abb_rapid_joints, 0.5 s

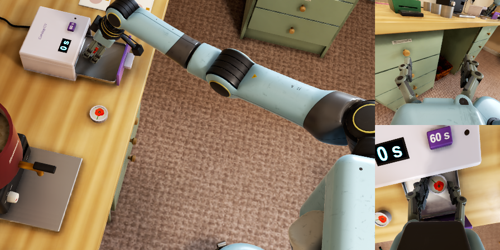R joints 64 26 27 18 -67 -14, 696 -536 809, 38 -7 -92, -18 -98 0, 45. L joints -22 35 92 -36 38 -114, 403 314 728, 79 -59 -14, -58 -81 9, 104. Torso joints 381. Camera 412 277 1997, -2 -48 -88, -97 -19 12
T_ROB_R: MoveAbsJ [63.8,25.9,27.0,17.9,-67.5,-13.8], vmax, fine, tool0;
T_ROB_R: g_MoveTo 45.0;
T_ROB_L: MoveAbsJ [-21.8,34.8,91.6,-36.4,37.6,-114.3], vmax, fine, tool0;
T_ROB_L: g_MoveTo 104.0;
Set_torso [380.5];

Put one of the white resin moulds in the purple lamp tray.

T_ROB_R: MoveAbsJ [64.0,25.9,26.5,17.9,-67.1,-13.9], vmax, fine, tool0;
T_ROB_R: g_MoveTo 58.3;
